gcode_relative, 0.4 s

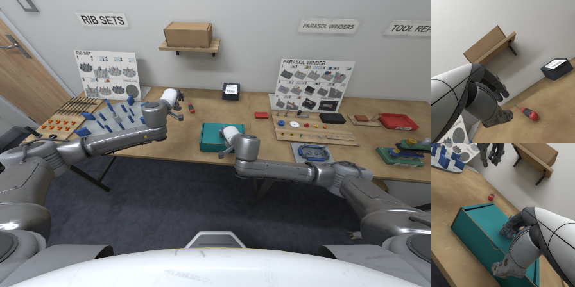R 565 -45 73, 26 7 -96, 93 26 27, 61, tips 12 13 134, 25 89 135, 6 90 135, -11 90 131. L 742 180 173, 59 -8 -81, -80 10 -59, 26, tips 15 -29 135, 25 -71 135, 7 -72 135, -12 -73 132. Base. Head 0 52. Camera 129 1 620, 62 0 -79, 0 -100 0

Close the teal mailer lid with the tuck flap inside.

T1 G91 G1 X2.0 Y-11.6 Z21.2 A-0.1 B0.5 C-0.5 S58.4
T1 M100 (thumb) 0.4 2.4 0.0
T1 M100 (index) 0.0 -2.3 0.0
T1 M100 (middle) -0.3 -4.3 -0.9
T1 M100 (ring) 0.0 -2.6 0.0
T2 G91 G1 X0.5 Y0.1 Z-0.4
